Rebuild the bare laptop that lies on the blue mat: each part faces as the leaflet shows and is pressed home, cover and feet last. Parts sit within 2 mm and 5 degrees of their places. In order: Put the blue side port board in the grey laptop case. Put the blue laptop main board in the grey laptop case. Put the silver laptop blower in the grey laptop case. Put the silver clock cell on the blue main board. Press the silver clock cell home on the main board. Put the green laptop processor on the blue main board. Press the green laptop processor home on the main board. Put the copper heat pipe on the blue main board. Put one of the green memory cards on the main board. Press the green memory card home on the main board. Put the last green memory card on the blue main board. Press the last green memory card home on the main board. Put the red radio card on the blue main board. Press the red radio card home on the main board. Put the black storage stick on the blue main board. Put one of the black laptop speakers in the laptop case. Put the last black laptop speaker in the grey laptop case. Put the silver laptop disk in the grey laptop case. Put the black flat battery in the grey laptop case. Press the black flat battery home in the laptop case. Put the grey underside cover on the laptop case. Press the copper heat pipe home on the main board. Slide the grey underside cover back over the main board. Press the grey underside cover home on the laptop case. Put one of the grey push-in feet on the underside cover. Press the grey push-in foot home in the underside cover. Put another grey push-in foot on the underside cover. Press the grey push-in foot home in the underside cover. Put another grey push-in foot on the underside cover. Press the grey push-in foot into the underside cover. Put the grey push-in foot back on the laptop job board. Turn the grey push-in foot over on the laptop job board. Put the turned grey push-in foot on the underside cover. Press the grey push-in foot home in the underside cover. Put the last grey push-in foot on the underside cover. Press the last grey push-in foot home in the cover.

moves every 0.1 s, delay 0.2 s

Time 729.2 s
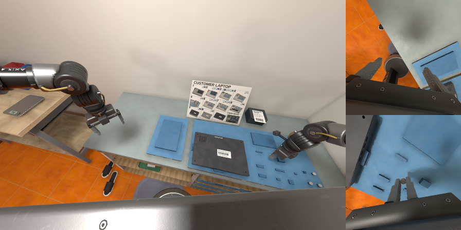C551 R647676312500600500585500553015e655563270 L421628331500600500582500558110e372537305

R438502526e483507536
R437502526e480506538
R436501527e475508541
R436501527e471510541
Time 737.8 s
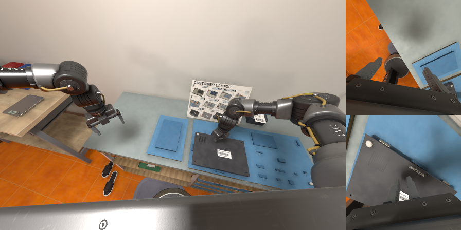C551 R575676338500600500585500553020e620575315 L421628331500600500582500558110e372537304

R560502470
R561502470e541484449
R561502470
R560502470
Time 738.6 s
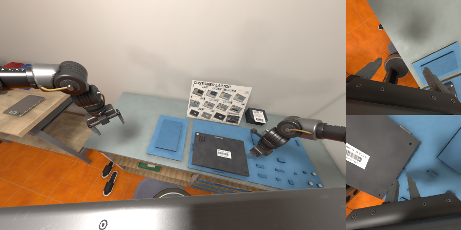C551 R623677313500600500585500553024e651566279 L421628331500600500582500558110e372537305

R561502470
R560502471
R560502470
R558501471
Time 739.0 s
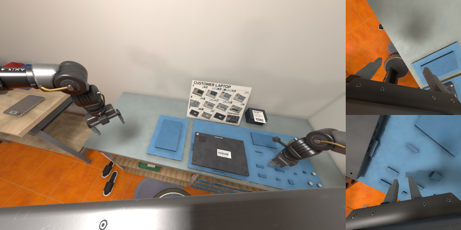C551 R648677300500600500584500554027e657562262 L421628331500600500582500558110e372537305

R554501473
R550501475
R544502478
R537502482
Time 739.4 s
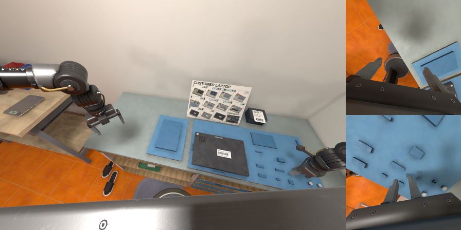C551 R671677288500600500584500554027e659559253 L421628331500600500582500558110e372537305

R532503485
R526504487
R520505491
R513506494
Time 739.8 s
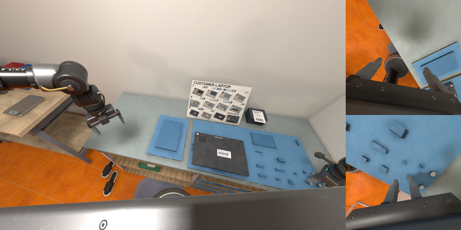C551 R687677280500600501584500554027e659560252 L421628331500600500582500558110e372537305

R508508497 L499502501
R503509499
R501509501
R500507500
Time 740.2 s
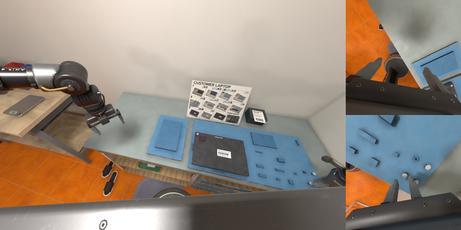C551 R693679277500600500584500554027e658562254 L421628331500600500582500558110e372537305

R500505501
R500504501
hold
hold
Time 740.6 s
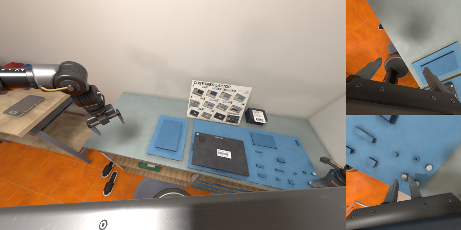C551 R693681276500600500584500554027e658563255 L421628331500600500582500558110e372537305

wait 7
R500500501
hold
hold
hold
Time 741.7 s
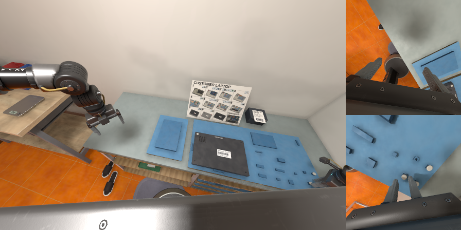C551 R693682276500600500584500554027e658564256 L421628331500600500582500558110e372537305

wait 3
R501508502499500500497
R501514502499500500496
R501517502
R501514502
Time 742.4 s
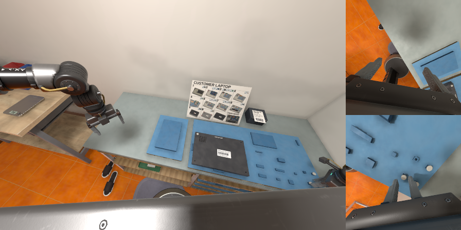C551 R694683277500600500584500554027e658564256 L421628331500600500582500558110e372537305

R500509502
hold
R500501500
R500501500500500500495
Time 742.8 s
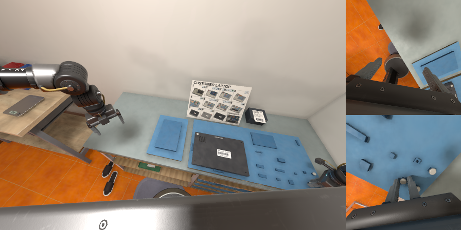C551 R694688277500600500584500554023e656569260 L421628331500600500582500558110e372537305

hold
hold
hold
R500501501500500500495
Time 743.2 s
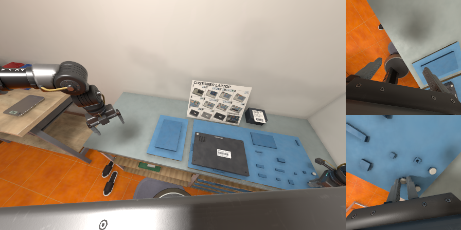C551 R694688277500600500584500554018e656569260 L421628331500600500582500558110e372537305

hold
R500500501500500500495
hold
hold
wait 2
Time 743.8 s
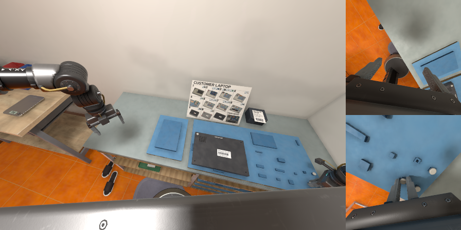C551 R694688277500600500584500554017e656569260 L421628331500600500582500558110e372537305

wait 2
R500494501
R500488501
R497476501
R493471502
R486475503
R482484504
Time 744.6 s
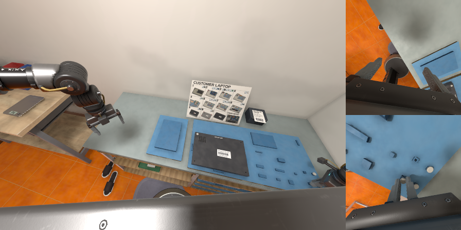C551 R693684276500600500584500554015e657565257 L420628331500600500582500558110e371537305

R476494506
R470500508
R462501509
R456500510
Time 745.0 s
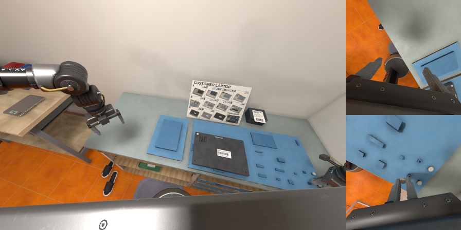C551 R688676278500600500584500554015e659559251 L421628331500600500582500558110e372537306

R448500510
R442501511
R438501512
R436501514
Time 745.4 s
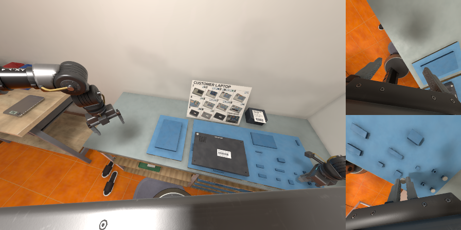C551 R670676281500600500584500554015e659557248 L421628331500600500582500558110e372537305

R433501515
R434501514
R434501513
R433501513e493514534
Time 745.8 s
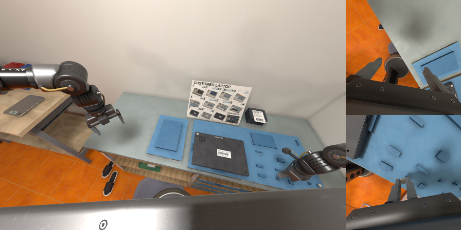C551 R644676287500600500585500553015e659559252 L421628331500600500582500558110e372537305

R433502513
R435501515
R434502513
R433501513
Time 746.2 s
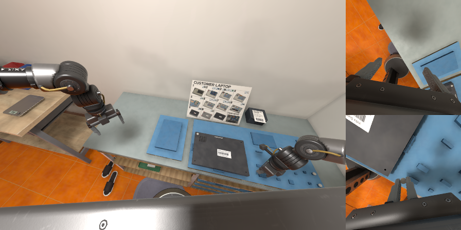C551 R618675292500600500585500553015e655565267 L421628331500600500582500558110e372537305

R434501513e463522560
R434501513e454521562
R434501514e446519562
R434501513
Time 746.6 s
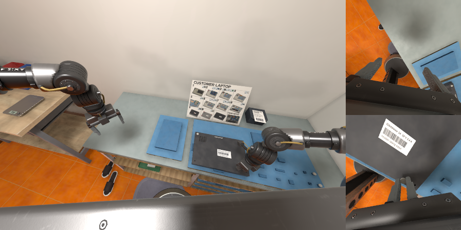C551 R591676296500600500585500553015e643575290 L421628331500600500582500558110e372537305

R437501513
R439501512
R446501511
R451501510e445504528
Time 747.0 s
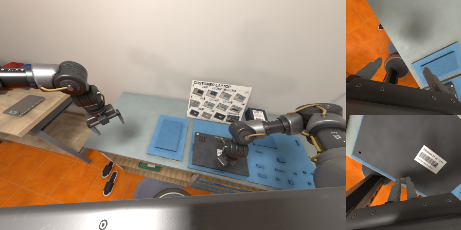C551 R565676301500600500585500553015e620582313 L421628331500600500582500558110e372537305

R459502509e450496524
R465502508e455492520
R473502506
R479501505
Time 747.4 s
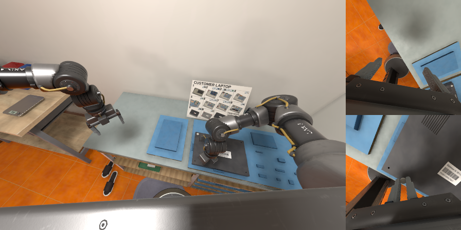C551 R545676305500600500585500553015e598584325 L421628331500600500582500558110e372537305

R485502504
R491503503
R496505502
R499506502
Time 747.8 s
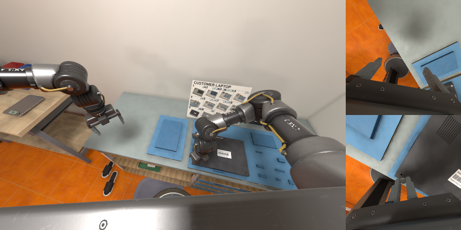C551 R536676307500600500585500553015e587583329 L421628331500600500582500558110e372537305

R500506501
R500506501
hold
R500503501
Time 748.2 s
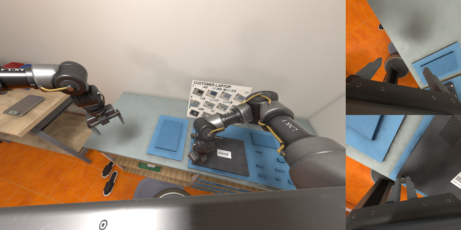C551 R535677307500600500585500553015e586584329 L421628331500600500582500558110e372537305

hold
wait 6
R500503502
hold
R501503501
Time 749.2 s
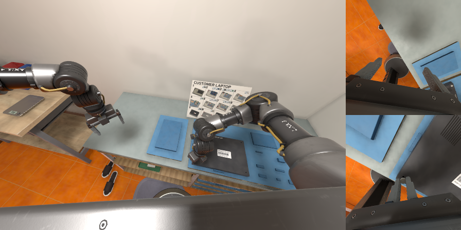C551 R534678307500600500585500553015e586585329 L421628331500600500582500558110e372537305

hold
hold
hold
hold
hold
